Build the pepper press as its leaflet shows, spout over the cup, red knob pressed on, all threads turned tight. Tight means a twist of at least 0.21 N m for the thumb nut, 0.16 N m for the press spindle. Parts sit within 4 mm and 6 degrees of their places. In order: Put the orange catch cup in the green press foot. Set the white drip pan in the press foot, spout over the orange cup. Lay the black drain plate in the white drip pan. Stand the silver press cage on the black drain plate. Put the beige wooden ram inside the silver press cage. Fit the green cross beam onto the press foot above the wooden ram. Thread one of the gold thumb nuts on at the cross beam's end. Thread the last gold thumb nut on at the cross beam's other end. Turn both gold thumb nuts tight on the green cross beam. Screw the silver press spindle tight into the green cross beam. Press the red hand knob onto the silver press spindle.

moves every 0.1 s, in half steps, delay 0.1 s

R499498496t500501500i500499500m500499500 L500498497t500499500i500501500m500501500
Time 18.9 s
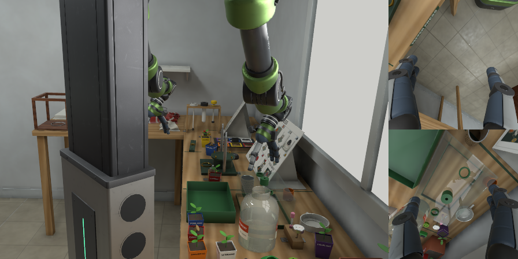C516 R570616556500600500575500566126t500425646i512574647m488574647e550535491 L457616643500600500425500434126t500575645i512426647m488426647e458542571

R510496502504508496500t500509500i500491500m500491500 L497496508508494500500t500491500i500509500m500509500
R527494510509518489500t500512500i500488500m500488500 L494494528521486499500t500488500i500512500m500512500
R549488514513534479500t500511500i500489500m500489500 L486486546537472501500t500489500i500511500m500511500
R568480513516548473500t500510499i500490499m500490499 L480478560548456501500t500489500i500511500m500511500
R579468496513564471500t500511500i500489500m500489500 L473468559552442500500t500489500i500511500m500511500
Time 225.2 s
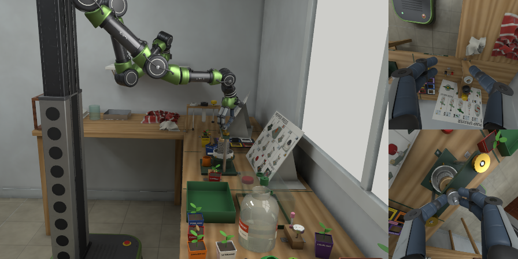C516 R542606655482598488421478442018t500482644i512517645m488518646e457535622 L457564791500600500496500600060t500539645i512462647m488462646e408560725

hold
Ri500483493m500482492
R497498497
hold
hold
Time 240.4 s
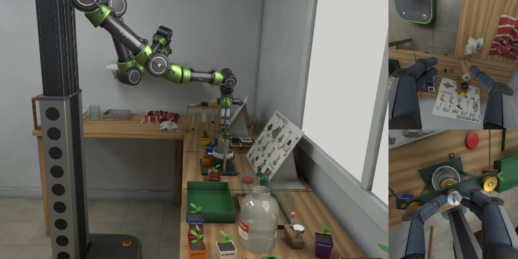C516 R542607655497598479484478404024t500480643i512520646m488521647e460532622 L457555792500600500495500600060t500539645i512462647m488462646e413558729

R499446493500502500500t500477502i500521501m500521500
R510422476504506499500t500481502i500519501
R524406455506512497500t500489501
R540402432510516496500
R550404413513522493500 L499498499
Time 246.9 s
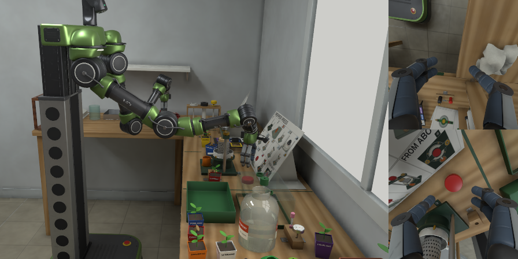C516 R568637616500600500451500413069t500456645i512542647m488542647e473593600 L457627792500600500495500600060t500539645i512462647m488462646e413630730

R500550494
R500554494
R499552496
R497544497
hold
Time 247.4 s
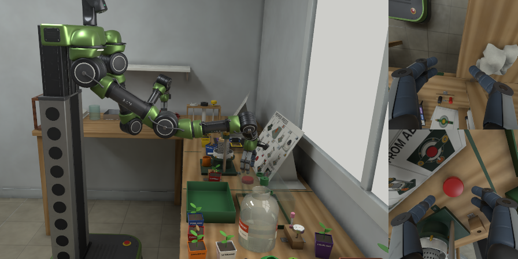C516 R568646615499600500451500413069t500456645i512542647m488542647e473593600 L457627792500600500495500600060t500539645i512462647m488462646e413630730

R497514500
hold
hold
hold
hold
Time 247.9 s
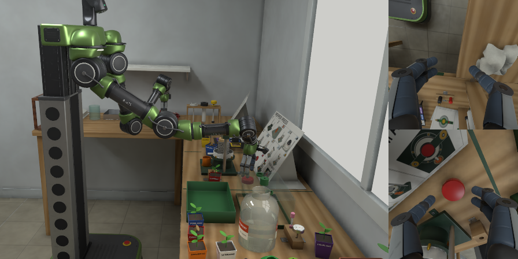C516 R568649615500600500451500413069t500456645i512542647m488542647e473593600 L457627792500600500495500600060t500539645i512462647m488462646e413630730

hold
hold
R499498499
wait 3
R497518500t500504500i500496500m500496500
R496538498499502499500t500505500i500495500m500495500
R496550498t500505500m500495500
R496550498t500505500i500495500m500495500
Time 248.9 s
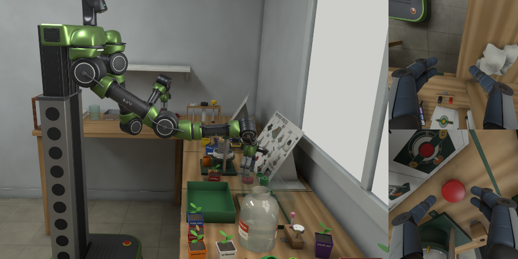C516 R568653615500600500451500413062t500460645i512539647m488539647e473593600 L457627792500600500495500600060t500539645i512462647m488462646e413630730

R497534500t500505500i500495500m500495500
R497518500t500505500i500495500m500495500
Rt500505500i500495500m500495500
Rt500505500i500495500m500495500
Rt500501500i500499500m500499500
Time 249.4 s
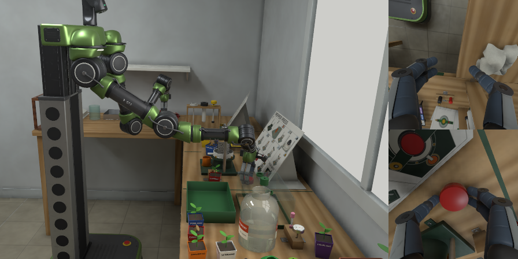C516 R568658616500600500451500413050t500466646i512533647m488533647e473592600 L457627792500600500495500600060t500539645i512462647m488462646e413630730

Rt500511497i500492498m500492498
Rt500521494i500484496m500484496
Rt500528491i500479494m500478494
Ri500479494
R496494498i500478494m500477494
R496474498
R497448497
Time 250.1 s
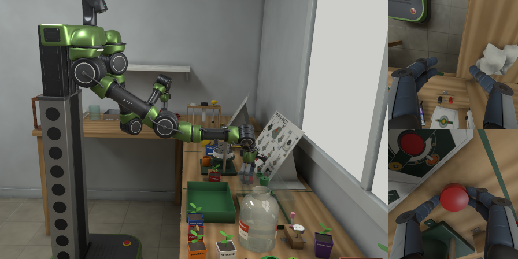C516 R568658615500600500451500413046t500468645i512532646m488532646e473593600 L457627792500600500495500600060t500539645i512462647m488462646e413630730

R499416499
R497390500
R496370501
R494360503
R490356510
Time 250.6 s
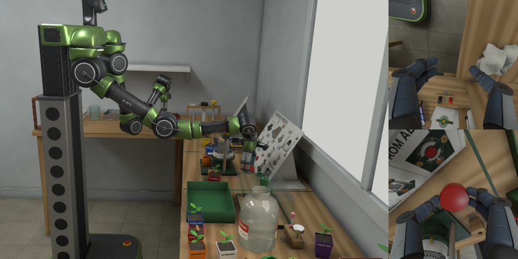C516 R568640616500600500451500413046t500468645i512532646m488532646e473593600 L457627792500600500495500600060t500539645i512462647m488462646e413630730

R484358518501502501500
R474362533501506501500
R466368546500508500500
R455380563500510500500
R446394577500510500500
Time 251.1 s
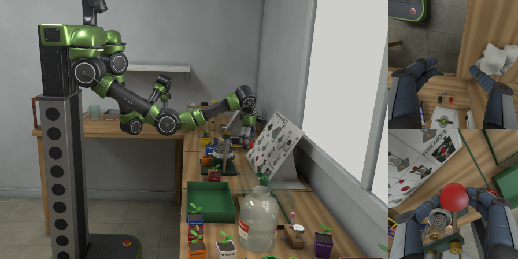C516 R564612621501600500448500415046t500468645i512532646m488532646e475590604 L457627792500600500495500600060t500539645i512462647m488462646e413630730

R436410589501512501500
R430424598501512501500
R426436605501514501500
R426446607500514500500
R429464602499512501500
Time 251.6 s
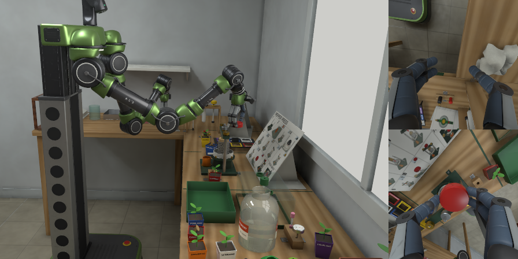C516 R551595640500600500441500419046t500468645i512532646m488532646e472592615 L457627792500600500495500600060t500539645i512462647m488462646e413630730

R437484588500510500500
R456512558
R475530532 L499498499
R490528510
hold
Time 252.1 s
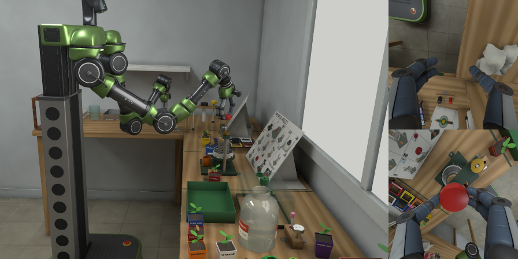C516 R542595654501600500437500423046t500468645i512532646m488532646e467596622 L457627792500600500495500600060t500539645i512462647m488462646e413630730

hold
hold
hold
R500510497500500503500t500538484i500468489m500467489
R502520496500500506500t500545477i500462485m500461485
R502522496t500546476i500461484m500460484
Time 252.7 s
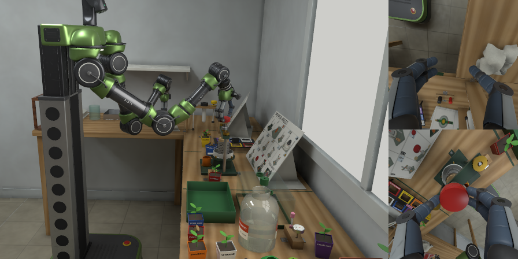C516 R542597655500600500437500423046t500469644i512531646m488532646e467597622 L457627792500600500495500600060t500539645i512462647m488462646e413630730

R500518497
R499514499
R497514497
R496514498
R496514498
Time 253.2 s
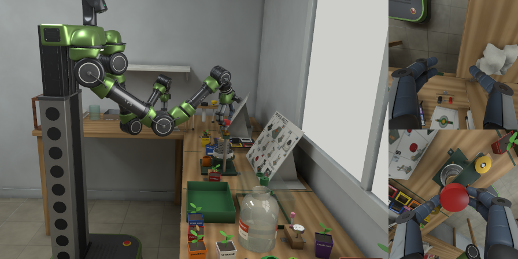C516 R542601654498600500437499423045t500469644i512531646m488532646e466598621 L457627792500600500495500600060t500539645i512462647m488462646e413630730

R497512500
R497512500
R497512500
R496512498
R496518498
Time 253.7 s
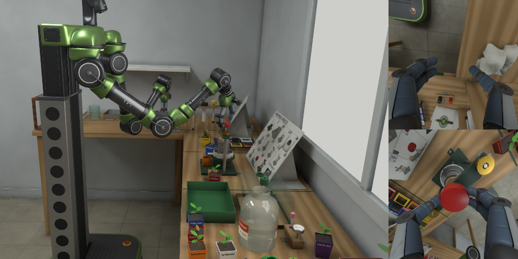C516 R542603654498600500437499423045t500469644i512531646m488532646e465599621 L457627792500600500495500600060t500539645i512462647m488462646e413630730

R496522498
R496526498
R496528498
R497532497
R497534497
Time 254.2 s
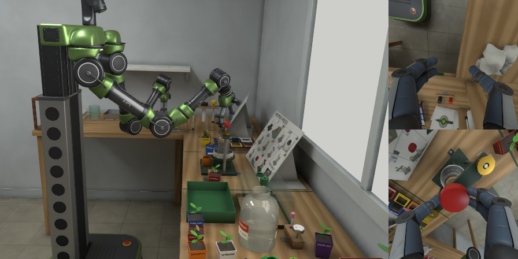C516 R542604654499600500437499423045t500470644i512531646m488533646e465599621 L456627792500600500495500600060t500539645i512462647m488462646e413630730

hold
hold
R496522498500500503500
R496514498
R496508498
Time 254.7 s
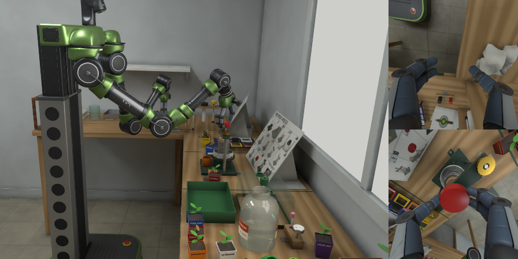C516 R542604654498600500436499423045t500470644i512531646m488533646e465599621 L456627792500600500495500600060t500539645i512462647m488462646e413630730

R494502500
hold
R494502500
hold
hold
hold
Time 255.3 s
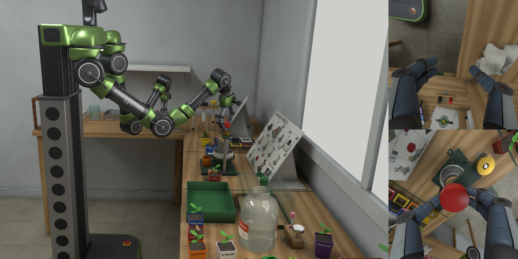C516 R542604654498600499436498423045t500470644i512531646m488532646e465599621 L457627792500600500495500600060t500539645i512462647m488462646e413630730

R496498498
R496494498
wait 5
R494498500t500525492i500479495m500479495
R494500500t500501500i500499500m500499500
Rt500499500i500501500m500501500
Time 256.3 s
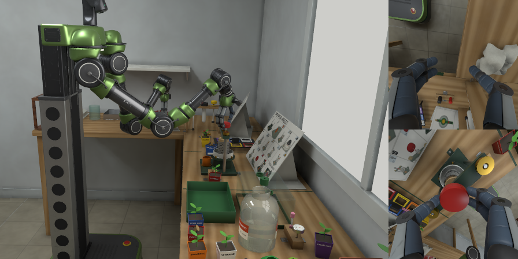C516 R542604654498600499437498423047t500468644i512532646m488533646e465599621 L457627792500600500495500600060t500539645i512462647m488462646e413630730

Rt500498500i500502500m500503500
R497498500t500498500i500503500m500503500
R499492499t500493500i500508500m500508500
R499472499t500484501i500516500m500513500
R500450497t500486501i500513500
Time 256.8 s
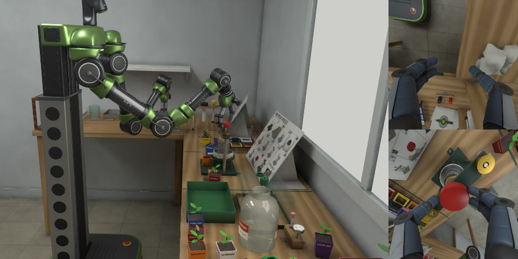C516 R542603655498600500437498423065t500459645i512541647m488541647e466598621 L457627792500600500495500600060t500539645i512462647m488462646e413630730

R497428497t500492501i500507500
R497418497i500502500
R497422497
R497434497
R497458497
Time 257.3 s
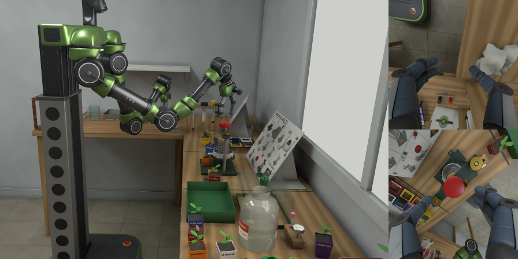C516 R542588655498600500437498423080t500451646i512548647m488548646e471591623 L457627792500600500495500600060t500539645i512462647m488462646e413630730

hold
hold
hold
hold
hold
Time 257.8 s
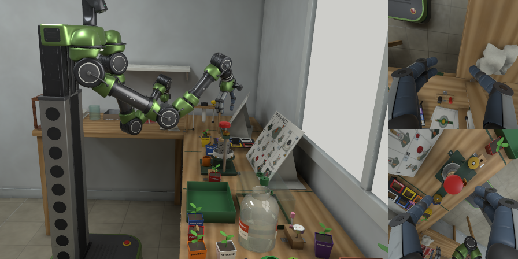C516 R542586654498600500437498423080t500451646i512548647m488548646e472589623 L457627792500600500495500600060t500539645i512462647m488462646e413630730

hold
hold
hold
hold
hold
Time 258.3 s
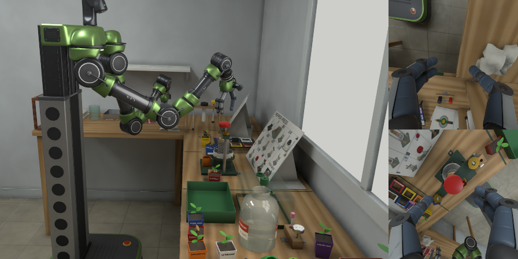C516 R542586654498600500437498423080t500451646i512548647m488548646e472589623 L457627792500600500495500600060t500539645i512462647m488462646e413630730

done
